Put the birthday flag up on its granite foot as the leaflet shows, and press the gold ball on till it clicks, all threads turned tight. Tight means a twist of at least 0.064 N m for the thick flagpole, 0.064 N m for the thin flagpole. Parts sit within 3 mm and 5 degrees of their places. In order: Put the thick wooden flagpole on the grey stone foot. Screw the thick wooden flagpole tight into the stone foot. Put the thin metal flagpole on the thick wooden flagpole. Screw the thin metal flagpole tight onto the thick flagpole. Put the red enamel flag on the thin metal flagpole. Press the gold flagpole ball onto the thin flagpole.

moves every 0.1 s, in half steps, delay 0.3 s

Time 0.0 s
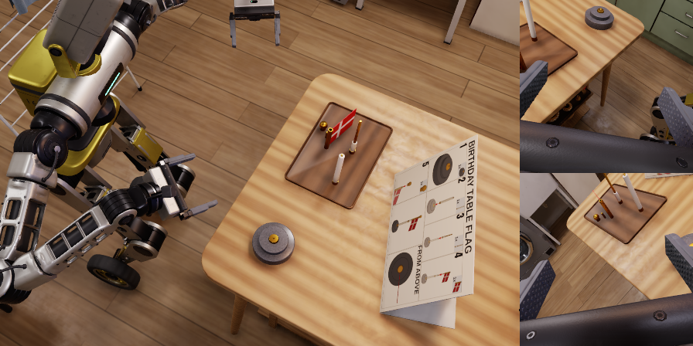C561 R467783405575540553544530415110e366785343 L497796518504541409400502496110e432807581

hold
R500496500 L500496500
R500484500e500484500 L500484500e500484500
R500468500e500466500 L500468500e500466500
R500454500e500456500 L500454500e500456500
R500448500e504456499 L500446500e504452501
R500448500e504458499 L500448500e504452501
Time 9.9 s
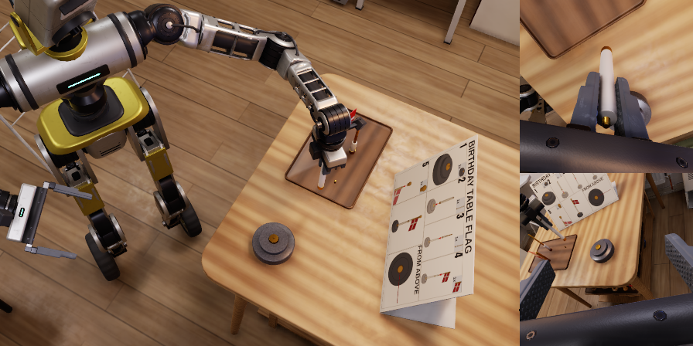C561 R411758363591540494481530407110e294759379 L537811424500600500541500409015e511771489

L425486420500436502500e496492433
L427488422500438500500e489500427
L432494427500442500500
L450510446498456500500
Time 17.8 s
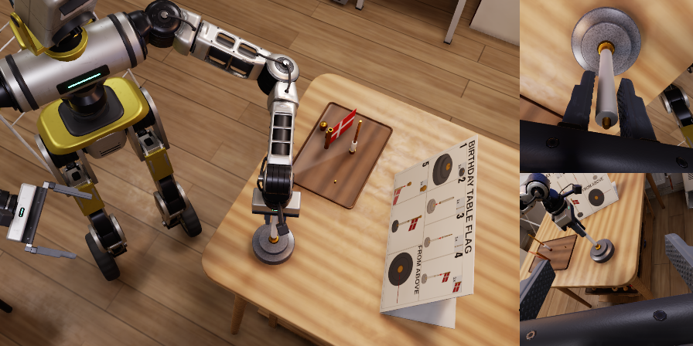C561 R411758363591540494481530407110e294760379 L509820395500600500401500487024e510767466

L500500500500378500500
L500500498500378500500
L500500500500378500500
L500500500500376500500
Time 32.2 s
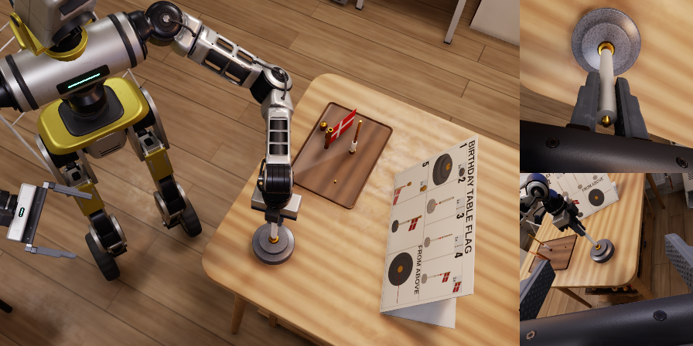C561 R411758363591540494481530407110e294760379 L509820395500600500592500462015e507774466

L500502500500622500500
L500502500500622500500
L500502500500620500500
L500502500500620500500
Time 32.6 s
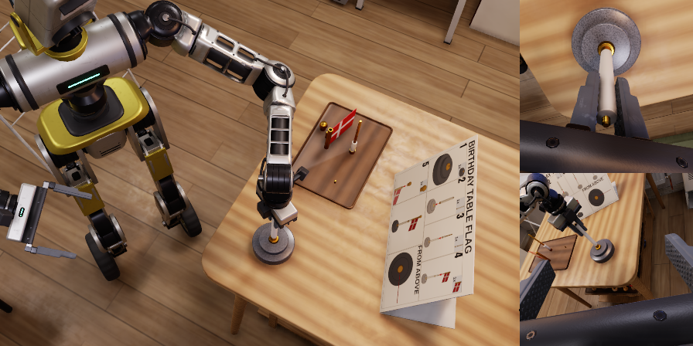C561 R411758363591540494481530407110e294760379 L509820394500600500532500405015e509771467

L500502500500620500500
L500502502500620500500
L500502502500622500500
L500502502500622500500
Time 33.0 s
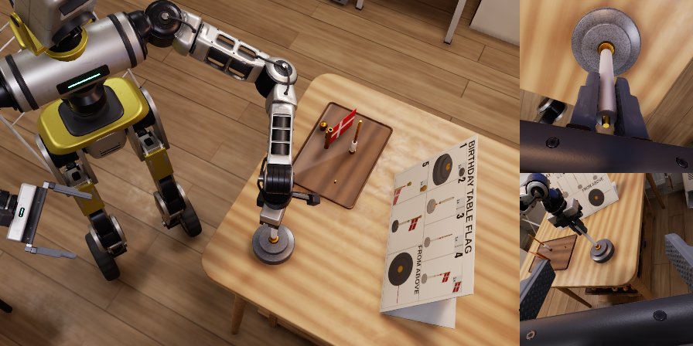C561 R411758363591540494481530407110e294760379 L509820394500600500446500416015e510768466

L500502502500620500500
L501502502500620500500
L501502502500620500500
L501502502500620500500
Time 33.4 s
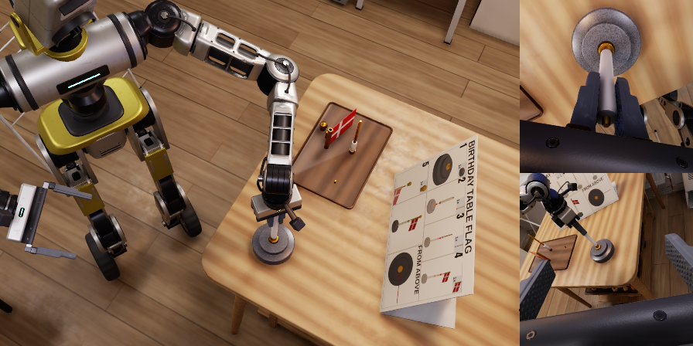C561 R411758363591540494481530407110e294760379 L509820394500600500401500488015e511765466

L501502502500620500500
L501502502500622500500
L502502500500622500500
L502502500500620500500
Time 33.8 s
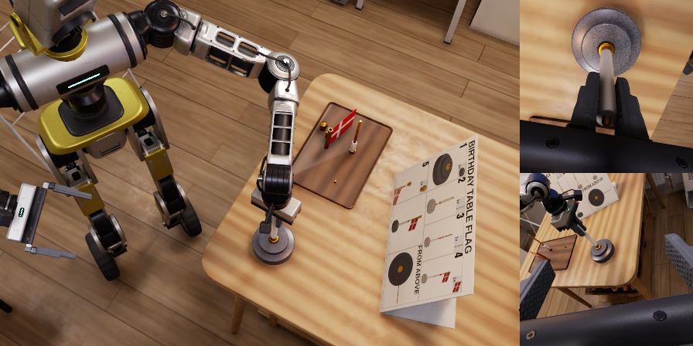C561 R411758363591540494481530407110e294760379 L509820394500600500428500569015e511763466

L502502500500620500500
L502502500500620500500
L502502500500620500500
L502502500500620500500
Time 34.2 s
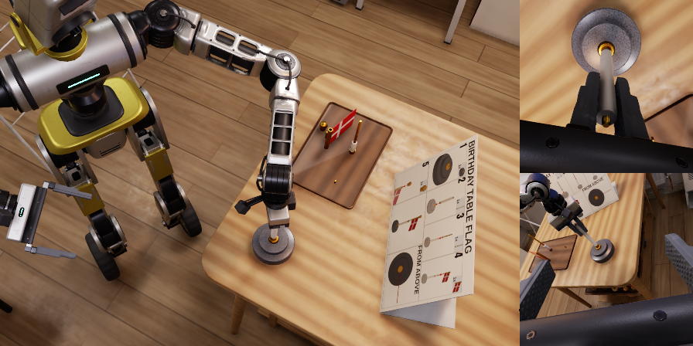C561 R411758363591540494481530407110e294760379 L509820394500600500508500600015e512761466

L502502500500622500500
L502502500500604500500
L502502500500556500500
L502502500500518500500
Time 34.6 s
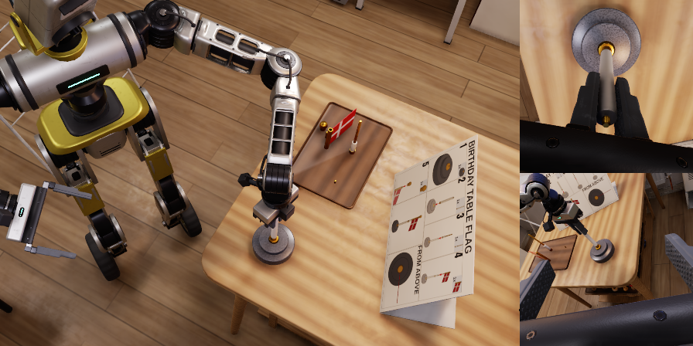C561 R411758363591540494481530407110e294760379 L509820395500600500582500557015e512760467

hold
hold
L500502498500498500510
L500502498500498500509
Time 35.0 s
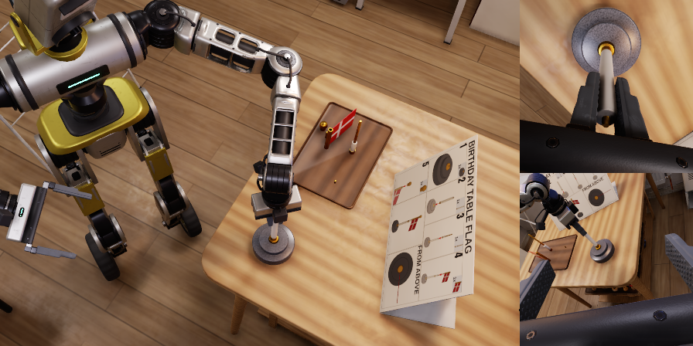C561 R411758363591540494481530407110e294760379 L509820395500600500597500523015e512759467

L500500500
hold
L500500500500482500500
L500500500500436500500
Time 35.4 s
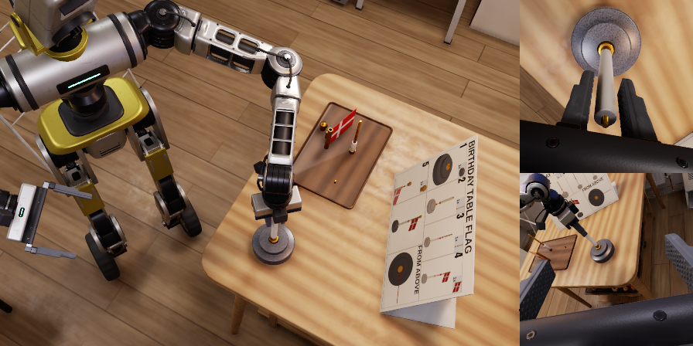C561 R411758363591540494481530407110e294760379 L509821394500600500597500523024e512759467

L500500500500396500500
L500500500500382500500
L500500500500380500500
L500500498500378500500
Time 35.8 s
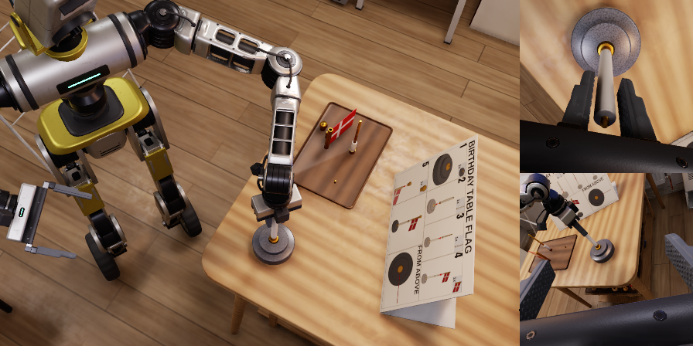C561 R411758363591540494481530407110e294760379 L509821395500600500586500552024e512760467

L498500500500378500500
L500500500500380500500
L500500500500380500500
L500500500500380500500
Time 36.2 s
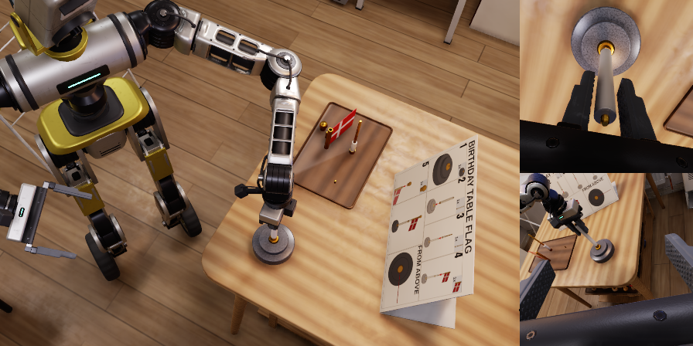C561 R411758363591540494481530407110e294760379 L509821395500600500514500599024e512762467

L498500500500380500500
L500500500500378500500
L500500500500378500500
L500500500500380500500
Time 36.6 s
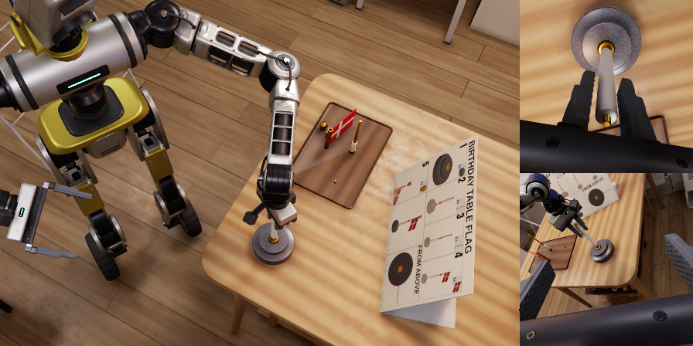C561 R411758363591540494481530407110e294760379 L509821395500600500433500574024e511764467

L500500500500380500500
L500500500500380500500
L500500500500380498500
L500500500500378498500
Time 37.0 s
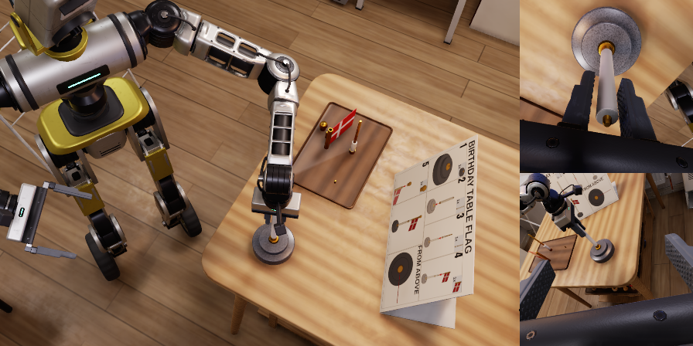C561 R411758363591540494481530407110e294760379 L509820394500600500400500494024e510766467

L500502500500378500500
L500500500500380500500
L500500500500380500500
L500500500500380500500
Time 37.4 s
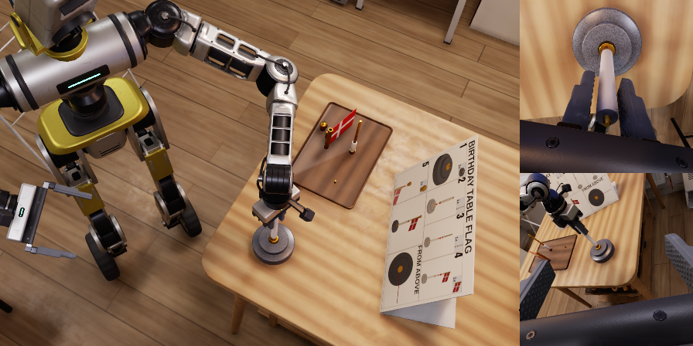C561 R411758363591540494481530407110e294760379 L509821395500600500442500419024e509769467

L500500500500378500500
L500500500500378500500
L500500500500380500500
L500500500500380500500
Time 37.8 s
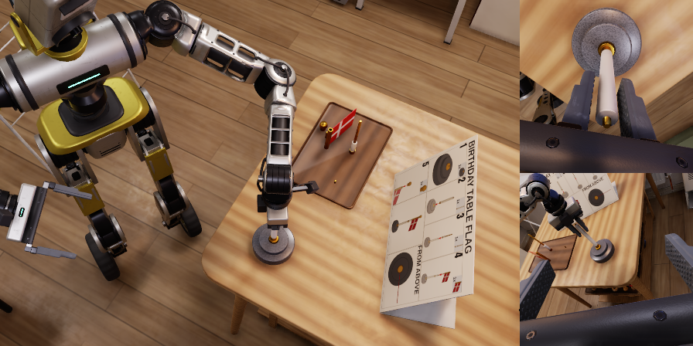C561 R411758363591540494481530407110e294760379 L509820395500600500526500403024e508772466

L500500500500398500486
L500500500500442500500
hold
hold
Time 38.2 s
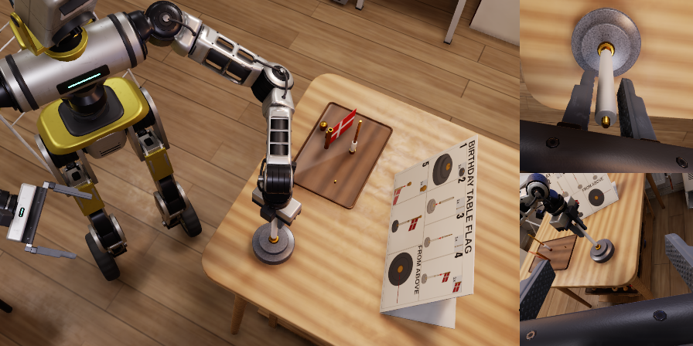C561 R411758363591540494481530407110e294760379 L509821394500600500591500458024e507775466

L500500500500520500495
L500500500500564500504
L500500500500602500500
L500500500500618500500
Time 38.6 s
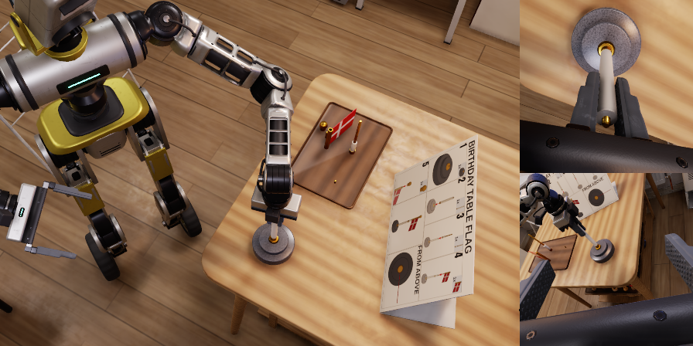C561 R411758363591540494481530407110e294760379 L509821395500600500596500472015e507775466

L500500500500620500500
L500500500500622500500
L500500500500622500500
L500502500500620500500
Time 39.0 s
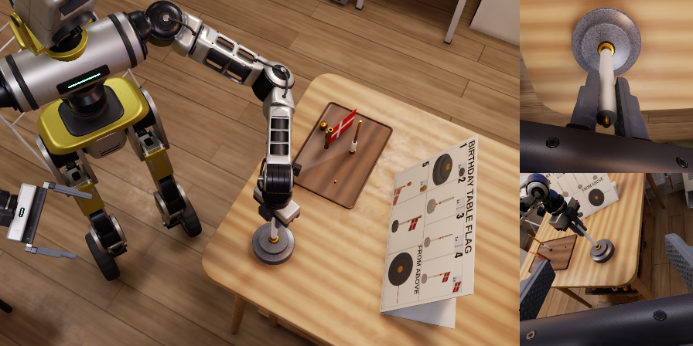C561 R411758363591540494481530407110e294760379 L509821395500600500552500415015e508772467

L500502500500620500500
L500502500500620500500
L500502502500620500500
L500502502500622500500
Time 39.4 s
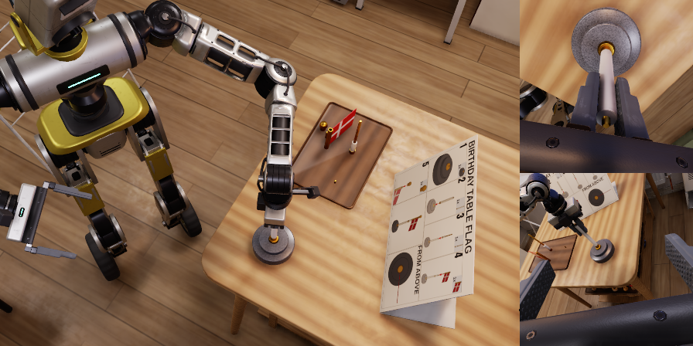C561 R411758363591540494481530407110e294760379 L509821394500600500467500406015e509769466

L500502502500622500500
L500502502500620500500
L501502502500620500500
L501502502500620500500
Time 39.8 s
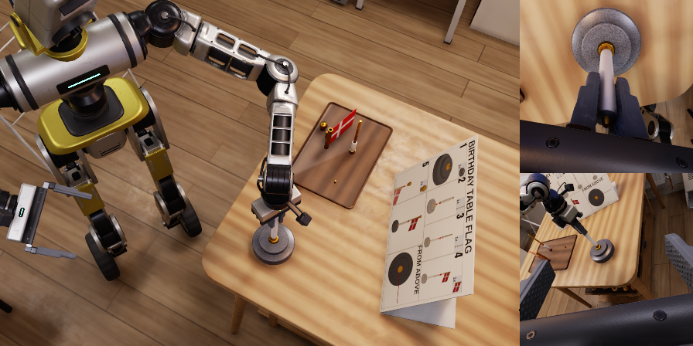C561 R411758363591540494481530407110e294760379 L509821394500600500406500466015e510766466

L501502502500620500500
L502502500500620500500
L502502500500622500500
L502502500500622500500
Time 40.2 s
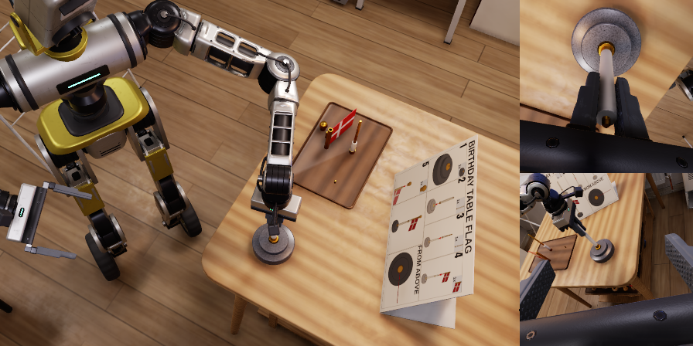C561 R411758363591540494481530407110e294760379 L509821394500600500414500551015e511764466

L502502500500620500500
L502502500500620500500
L502502500500620500500
L502502500500620500500
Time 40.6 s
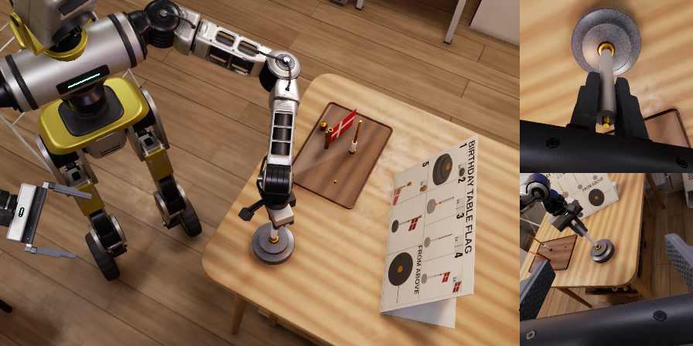C561 R411758363591540494481530407110e294760379 L509821394500600500486500599015e512762466

L502502500500620500500
L502502500500622500500
L502502500500604500500
L502502500500556500500
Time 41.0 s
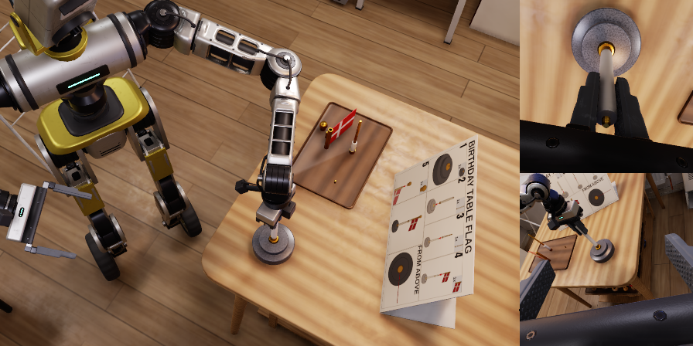C561 R411758363591540494481530407110e294760379 L509821395500600500567500574015e512760467

L500502500500518500500
hold
hold
L502502500500498500510
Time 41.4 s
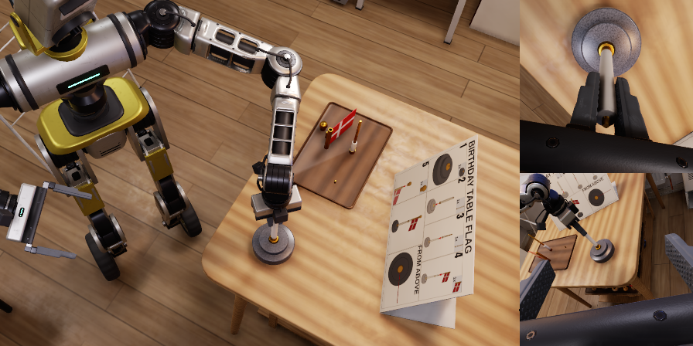C561 R411758363591540494481530407110e294760379 L509821395500600500597500524015e512759467

L502502500500498500509
hold
hold
L499498498500484500500
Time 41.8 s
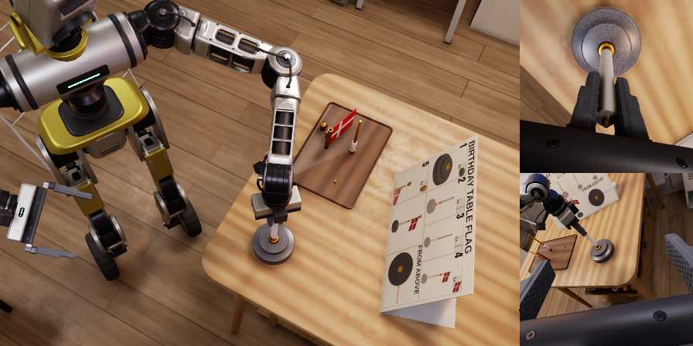C561 R411758363591540494481530407110e294760379 L509821395500600500597500524025e512760467

L499498498500440500500
L500500500500402500500
L500500500500386500500
L500500500500384500500
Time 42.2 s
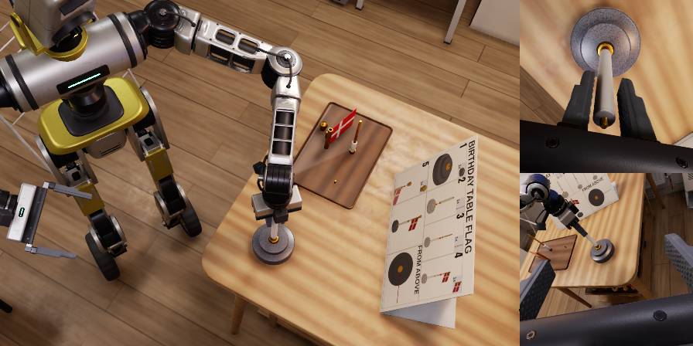C561 R411758363591540494481530407110e294760379 L509821394500600500594500534024e512760466

L500500500500384500500
L500500500500384500500
L500500500500384500500
L500500500500384500500
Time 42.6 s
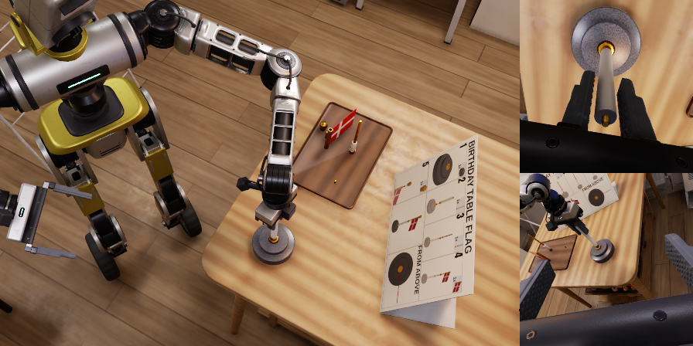C561 R411758363591540494481530407110e294760379 L509821394500600500539500592024e512761467

L498500500500384500500
L498500500500384500500
L500500500500384500500
L500500500500384500500
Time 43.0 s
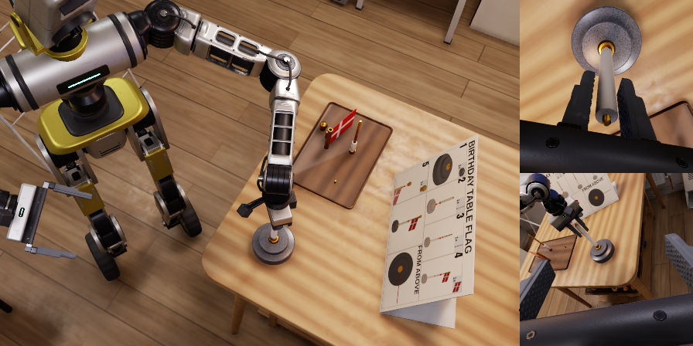C561 R411758363591540494481530407110e294760379 L509821395500600500456500590024e511763466

L500502500500384500500
L500500500500384500500
L500500500500382500500
L500500500500382498500
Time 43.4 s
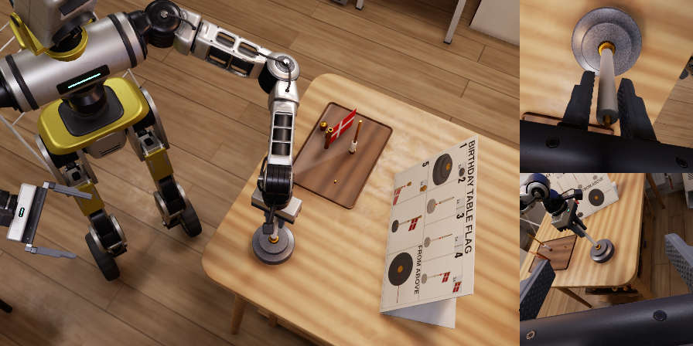C561 R411758363591540494481530407110e294760379 L509821395500600500403500526024e511765466

L500500500500384498500
L500500500500402500486
L500500500500446500500
L500500500
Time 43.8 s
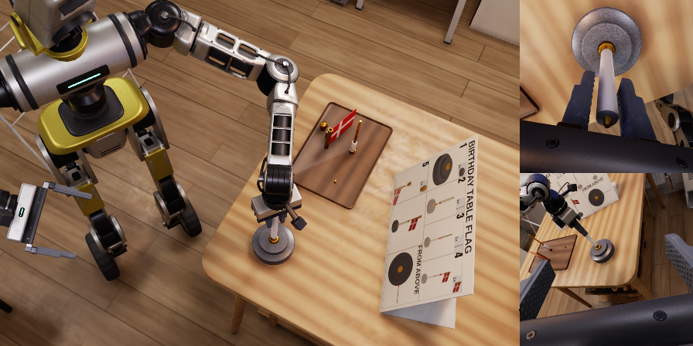C561 R411758363591540494481530407110e294760379 L509821394500600500417500444024e510768466

L500500500500498500500
hold
hold
hold
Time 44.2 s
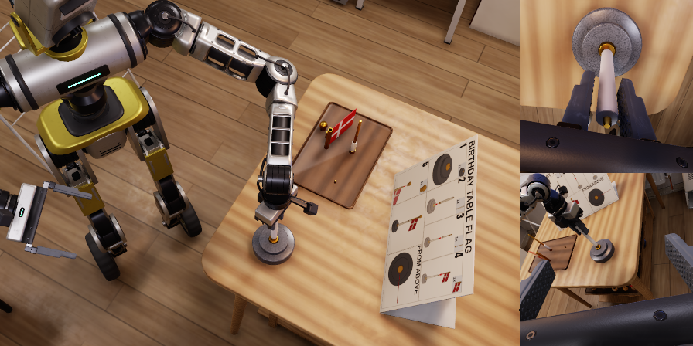C561 R411758363591540494481530407110e294760379 L509821395500600500441500419024e510768466

hold
L500500500500518500495
L500500500500562500504
L500500500500600500500
L500500500500616500500
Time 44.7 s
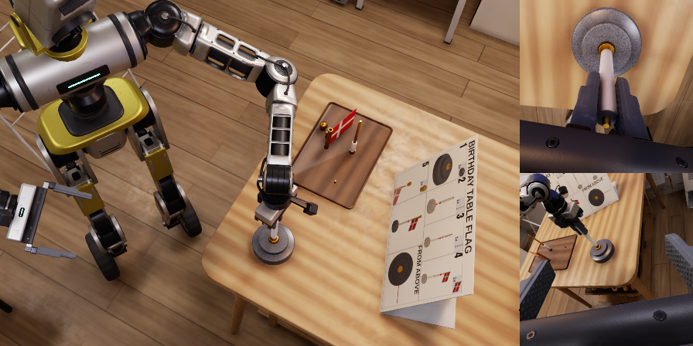C561 R411758363591540494481530407110e294760379 L509821394500600500440500420015e510768467

L500500500500618500500
L502500500500618500500
L502500500500618500500
L500500500500618500500
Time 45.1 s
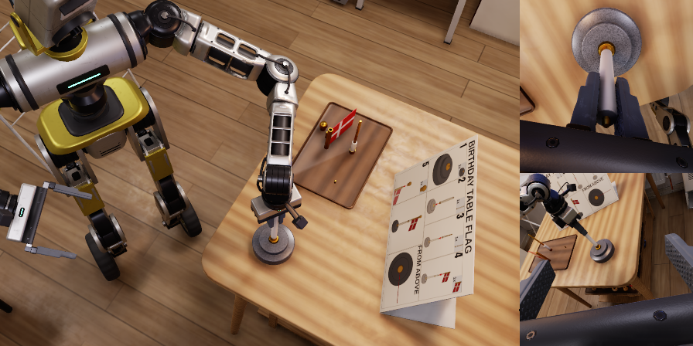C561 R411758363591540494481530407110e294760379 L509821394500600500402500479015e510766467

L500500500500618500500
L500500500500618500500
L502500500500618500500
L502500500500618500500
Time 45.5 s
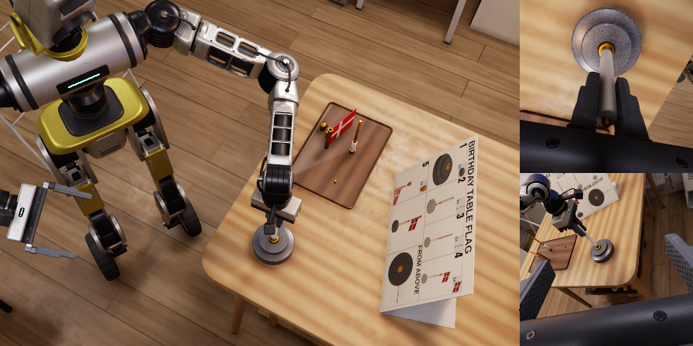C561 R411758363591540494481530407110e294760379 L509821394500600500420500561015e511764467

L502500500500618500500
L502500500500618500500
L502500500500618500500
L500500500500618500500
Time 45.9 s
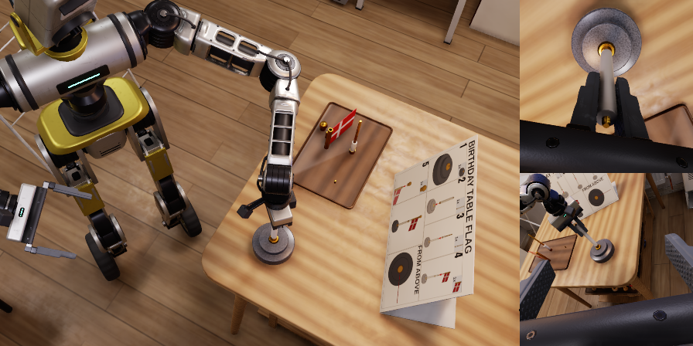C561 R411758363591540494481530407110e294760379 L509821394500600500495500600015e512762467

L500500502500620500500
L500500502500620500500
L500500500500600500500
L502502500500556500500
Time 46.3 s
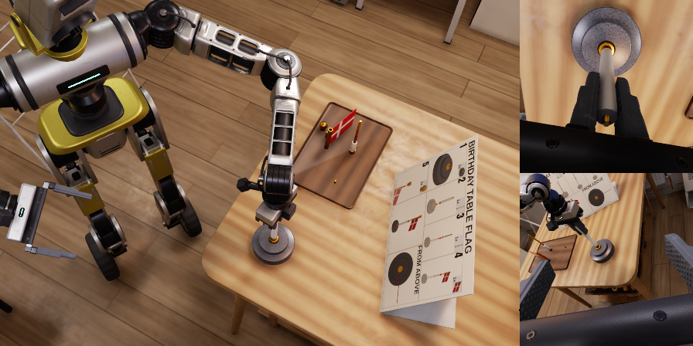C561 R411758363591540494481530407110e294760379 L509821394500600500572500569016e512760466

hold
hold
L502500500500500500517
hold
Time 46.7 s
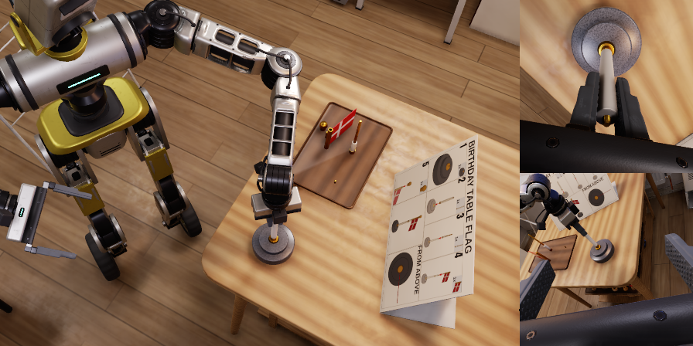C561 R411758363591540494481530407110e294760379 L509821394500600500598500519015e512760466

L500500500
hold
hold
L500480500
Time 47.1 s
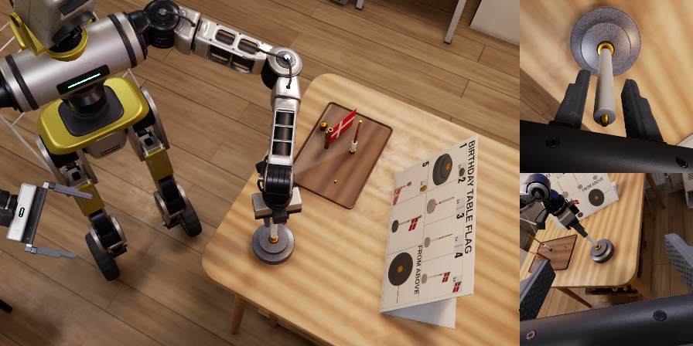C561 R411758363591540494481530407110e294760379 L509821394500600500598500518032e512760466

L500452500
L500422500
L500406502500498500508
L512414517500476500500
L530434536500446500500
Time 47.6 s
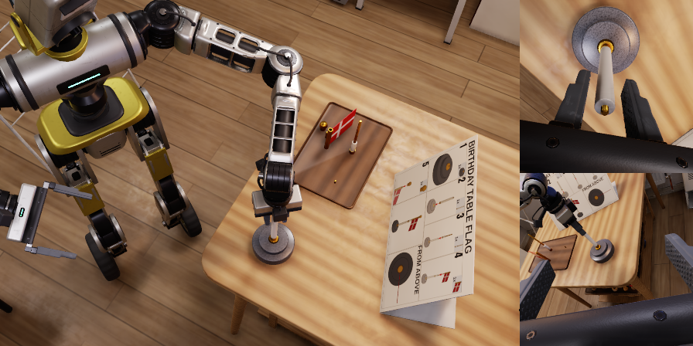C561 R411758363591540494481530407110e294760379 L509814394500600500598500518032e513756467

L544466554502422500500
L549492560502412500500
L550508562500408500500
L550510562500406500500
